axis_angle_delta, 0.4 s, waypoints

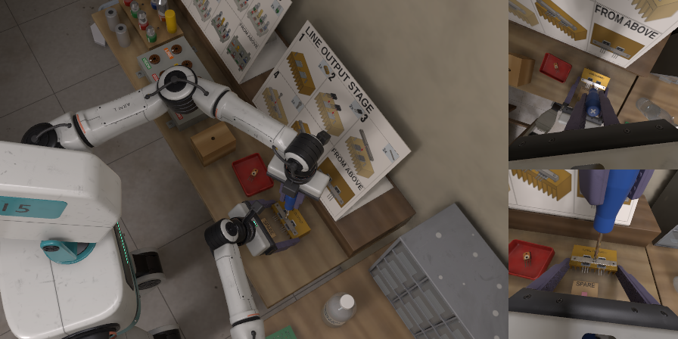R 533 23 29, 69 15 -71, 21 -98 0, 112. L 543 26 187, 0 0 -100, 68 -74 0, 27. Base. Camera 258 -380 1415, 17 38 -91, 95 -32 4

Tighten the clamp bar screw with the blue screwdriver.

right position: 0.0 -0.1 0.1; rotation: 0.59 -0.80 -0.04 0.1; gripper: 10.2
left position: 0.0 0.0 -0.2; rotation: 0.00 0.00 1.00 36.9; gripper: 0.0
base: -0.1 0.0 0.0
